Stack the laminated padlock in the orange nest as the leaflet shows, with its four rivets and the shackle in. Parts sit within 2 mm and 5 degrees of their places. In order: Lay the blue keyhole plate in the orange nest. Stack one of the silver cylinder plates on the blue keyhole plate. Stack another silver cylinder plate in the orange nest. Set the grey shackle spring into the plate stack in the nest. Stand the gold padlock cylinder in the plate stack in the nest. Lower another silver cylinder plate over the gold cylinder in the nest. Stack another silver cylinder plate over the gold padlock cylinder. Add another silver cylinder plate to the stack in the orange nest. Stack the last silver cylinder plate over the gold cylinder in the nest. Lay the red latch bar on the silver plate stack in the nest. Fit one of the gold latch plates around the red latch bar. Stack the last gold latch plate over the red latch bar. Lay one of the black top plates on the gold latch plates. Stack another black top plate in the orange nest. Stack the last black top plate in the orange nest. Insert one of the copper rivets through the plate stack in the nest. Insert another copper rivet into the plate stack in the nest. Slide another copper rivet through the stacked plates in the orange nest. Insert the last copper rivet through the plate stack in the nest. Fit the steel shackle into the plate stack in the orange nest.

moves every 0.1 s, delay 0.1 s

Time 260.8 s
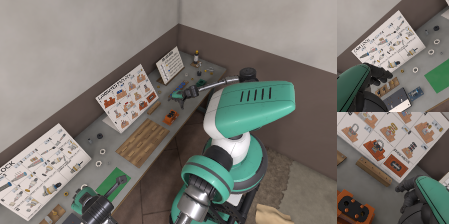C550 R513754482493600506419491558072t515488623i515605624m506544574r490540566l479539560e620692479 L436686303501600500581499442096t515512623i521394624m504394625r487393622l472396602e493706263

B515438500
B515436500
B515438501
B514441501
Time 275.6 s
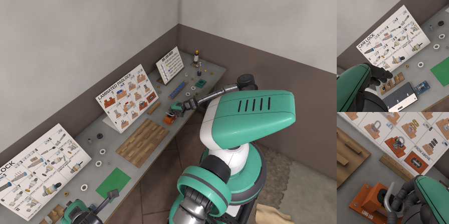C550 R509768463490599504417490555000t518537606i519555608m507545563r490543556l478542551e614694461 L429686287501600499581499442096t515512623i521394624m504394625r487393622l472396602e486706246

R500504499500495506500t500505499i502490493
R501504499500495505500
R501503499500496503500t500504499i501493495
R501502500500498502500t501502499i499497498
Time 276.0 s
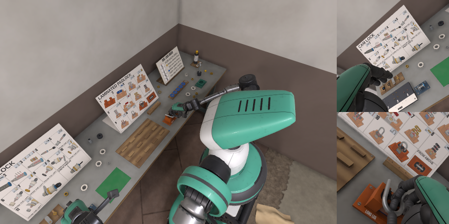C550 R509770462484599503415484550000t517536607i521554608m506545563r490543556l478542551e617693460 L429686286501600500581499442096t515512623i521394624m504394625r487393622l472396602e486706246

Rt500500499i498501500
Rt500499499i499502500
Rt500498500i499503500
Rt500497501i499503500
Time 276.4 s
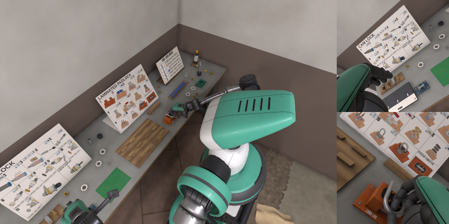C550 R509770462483598503415483549001t518535606i519557608m506545563r490543556l478542551e617693460 L429686286501600500581499442096t515512623i521394624m504394625r487393622l472396602e486706246

Rt500494502i499507500m500499502r500499501l500499501
Rt500496501m500499505r500499502
Rt500498499m500500506r500499505l500499504
Rt500500499m500500506r500499504l501497505
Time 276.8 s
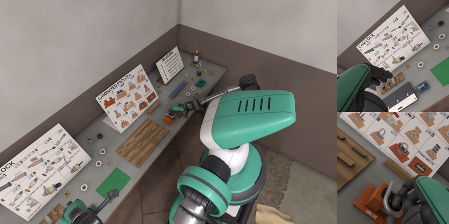C550 R509770462483598503415483549009t518530607i518563608m507544567r490542558l478541552e617693460 L429686286501600500581499442096t515512623i521394624m504394625r487393622l472396602e486706246

R500500500501501500500m500500506r500499507l501498506
R500501500505506502500m500499505
R500501499510510505500r500499505l500501503
R500500499511508510500r500500502l500500502
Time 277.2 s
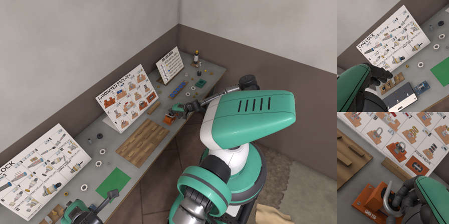C550 R509770463480597511419477554008t518531606i518564608m507544573r490540565l479539558e616695460 L429686286501600499581499442096t515512623i521394624m504394625r487393622l472396602e486706246

R500500499511503513500m500500501
R501500499510500514500
R501500499510500515500
R500500500511500515500
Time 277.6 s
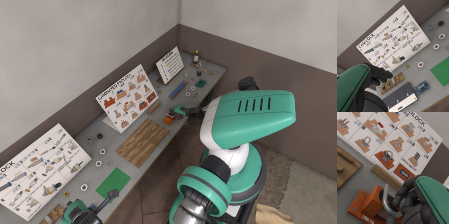C550 R509770463462589526428454551008t518531606i518564608m507544574r490540566l478539559e617698459 L429686286501600500581499442096t515512623i521394624m504394625r487393622l472396602e486706246

R500500499511500515500
R500499499510499515500
R500499499510499515500e493511499
R500500499510500515500
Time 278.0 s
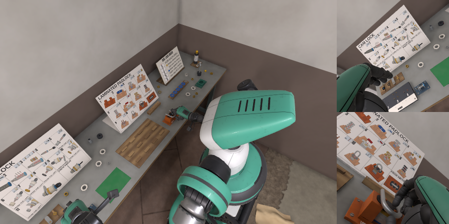C550 R508769463445574539440433543008t518531606i518564608m507544574r490540566l478539559e616703459 L429686286501600500581499442096t515512623i521394624m504394625r487393622l472396602e486706246

R500500499510500515500
R500500499509500512500
R500499500507500509500
R501500500503500505500
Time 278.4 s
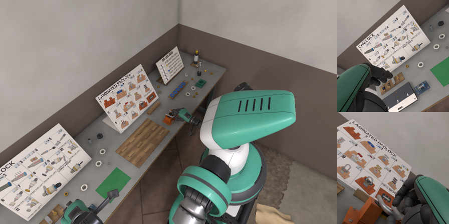C550 R508769464433557547453418533008t518531606i518564608m507544574r490540566l478539559e613708458 L429686286501600500581499442096t515512623i521394624m504394625r487393622l472396602e486706246

hold
R500500500
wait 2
R501500501
R501501501t500503500i500497500
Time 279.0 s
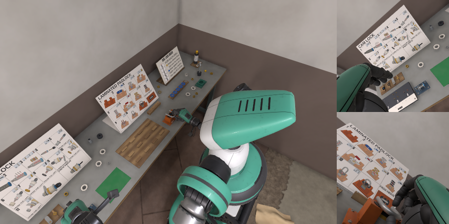C550 R508769464432556548454417533008t518531606i518564608m507544574r490540566l478539559e613709458 L429686286501600500581499442096t515512623i521394624m504394625r487393622l472396602e486706246

Rt500505500i500494500
hold
Ri501494500
Ri501494500
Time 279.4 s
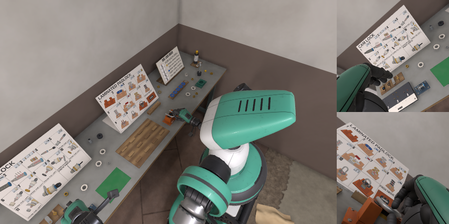C550 R508769464432556548454417533001t518535607i518558608m507544574r490540566l478539559e613709458 L429686286501600500581499442096t515512623i521394624m504394625r487393622l472396602e486706246

Rt500501500i501494500
Rt500498499i500499498
Rt500501498i500498497m500500499r500500499l500501499
Rt501505497i501496497m500500497r500500497l501500497
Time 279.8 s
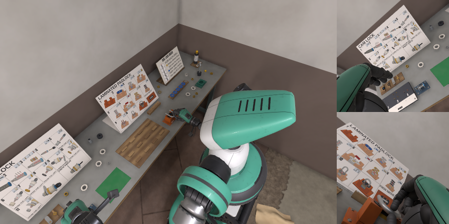C550 R508769464432556548454417533000t518534606i519555607m507544574r490540566l478539559e613709458 L429686286501600500581499442096t515512623i521394624m504394625r487393622l472396602e486706246

Ri501496498l501501497
Rt501506498i501495498m500500497r500500497
R500497500i501494498m500500497r500500497l501501498
R500494501m500500497l500500498
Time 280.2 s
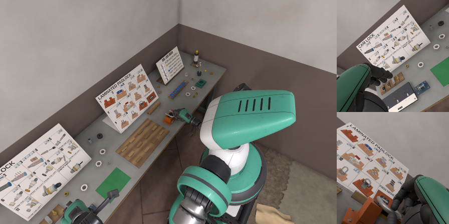C550 R508769464432556548454417533000t518536606i519554608m507544570r490541562l479540556e613709458 L429686286501600500581499442096t515512623i521394624m504394625r487393622l472396602e486706246

R500491501499500498500i501494497m500500497r500500497l500500498
R500490500497500495500m500500497r500500497l500500498
R500490500496500492500
R500490500494500490500m500500497r500501497l500501498
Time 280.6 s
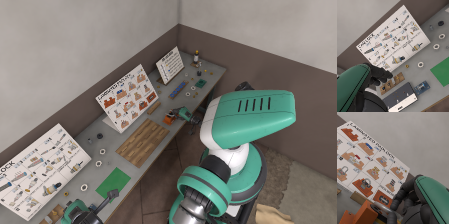C550 R508765464436562545449422536000t518536606i519554609m507544567r491540559l479540553e615705458 L429686286501600500581499442096t515512623i521394624m504394625r487393622l472396602e486706246

R500489501493501488500
R500487501492501487500
R499488501491501486500m500501498r499501499l500501499
R499488501490501486500
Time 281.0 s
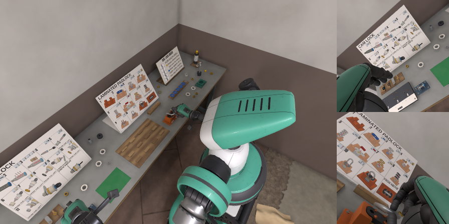C550 R509761464450578538436437545000t518536606i519554609m507544564r490541557l478541552e619698459 L429686286501600499581499442096t515512623i521394624m504394625r487393622l472396602e486706246

R498489501490500485500
R498490502491500485500
R497491502491501485500
R497492502491501485500
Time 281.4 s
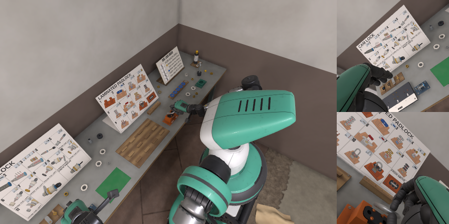C550 R508758464468591526425459552000t518536606i519554609m507545563r490542556l478542551e620694459 L429686286501600499581499442096t515512623i521394624m504394625r487393622l472396602e486706246

R497493502490501485500
R497494502490501485500
R496495503490500485500
R496495503491500485500e481498506
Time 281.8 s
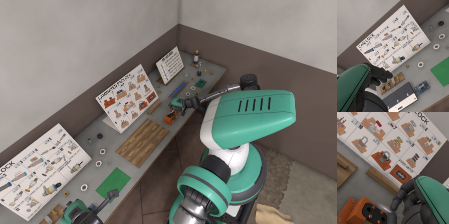C550 R507755464489599513419483557000t518536606i519554609m507545563r490542556l478542551e615693461 L429686286501600499581499442096t515512623i521394624m504394625r487393622l472396602e486706246

R496496502491501485500e479497507
R495497502490501486500
R495498503490501486500
R495497503491501485500
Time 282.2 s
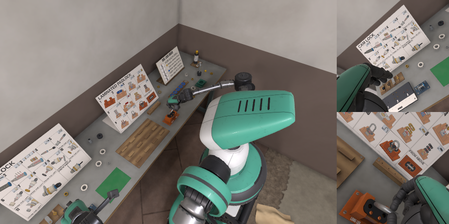C550 R506754465509600499419508558000t518536606i519554609m507545563r490542556l478542551e606692464 L429686286501600499581499442096t515512623i521394624m504394625r487393622l472396602e486706246

R495499503491500485500
R495499503491500486500
R495500503492501487500
R496500502493501489500
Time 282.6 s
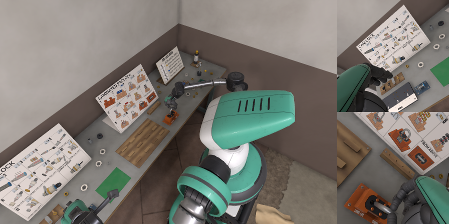C550 R505754466530594486423532556000t518536606i519554609m507545563r490542556l478542551e595693465 L429686286501600499581499442096t515512623i521394624m504394625r487393622l472396602e486706246

R497500502495500492500
R498500501497500494500
R500500500498500497500
R500500500
